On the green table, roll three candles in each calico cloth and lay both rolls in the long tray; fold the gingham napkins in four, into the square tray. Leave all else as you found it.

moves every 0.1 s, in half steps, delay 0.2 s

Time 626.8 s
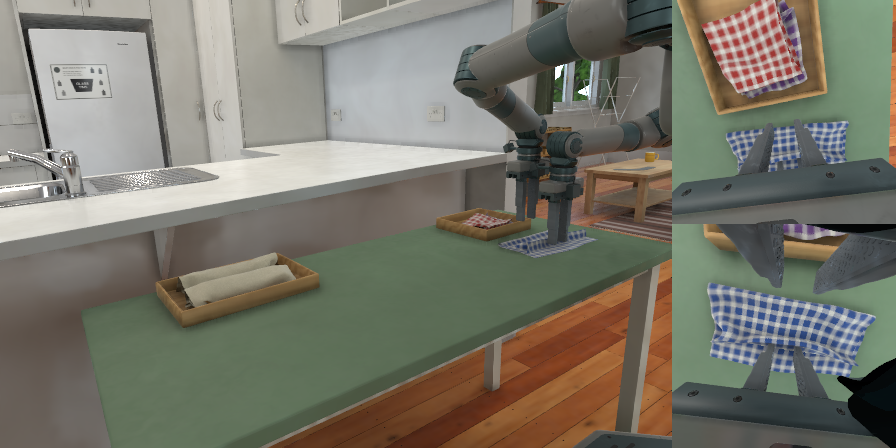C514 R650599556500600500587500550034e731523578 L636587579501600500587499549036e583483523

L495498504
R498502501 L497498502
hold
hold
hold
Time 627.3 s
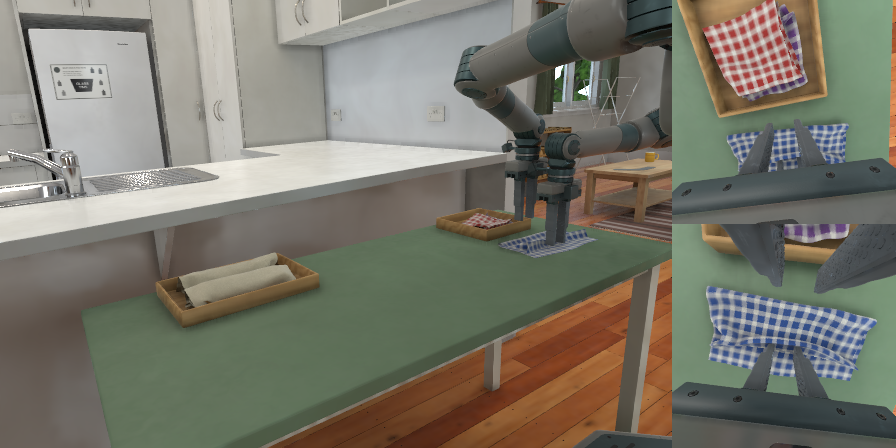C514 R649600557500600500587500550034e731524578 L636587580501600500587499549036e583484523

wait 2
R500500497
R500502497
R500504497502500499494
hold
R499502498
hold
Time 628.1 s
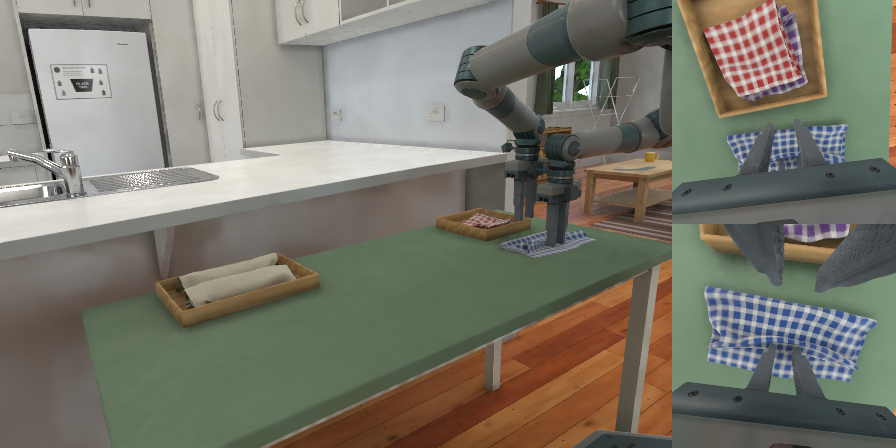C514 R649600557500600500587500550028e730524578 L636587580501600500587499549036e583484523

R499502498500500500497
hold
R500502497500500500493
hold
R500500497500500500496
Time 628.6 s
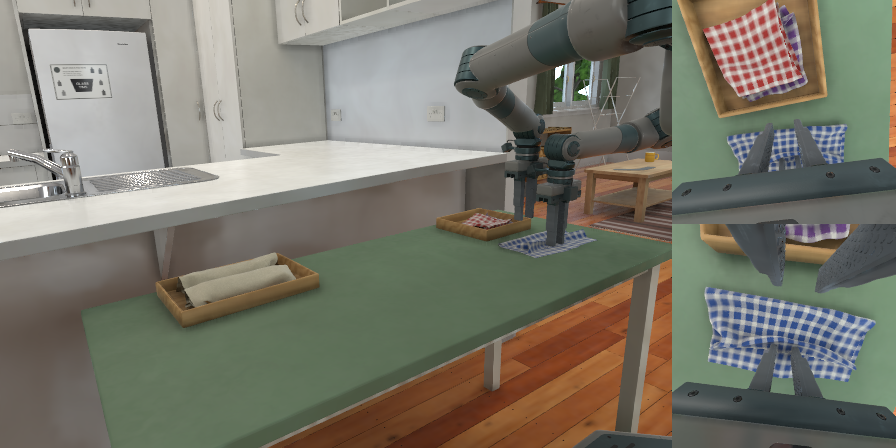C514 R649600557500600501587500550019e730524578 L636587580501600500587499549036e583484523

hold
R500502497500500500494
hold
R500502497500500500495
R500502497500500500495
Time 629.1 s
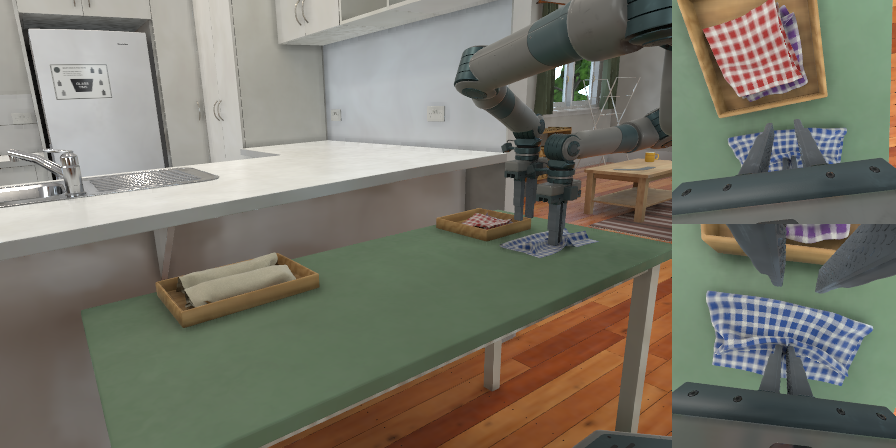C514 R649600557500600501587500550009e730524578 L636587580501600500587499549036e583484523

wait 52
L502502493494500499500
L504506489488500494500
L510514483479500488500
L510518477472500483500
L514522472468500481500
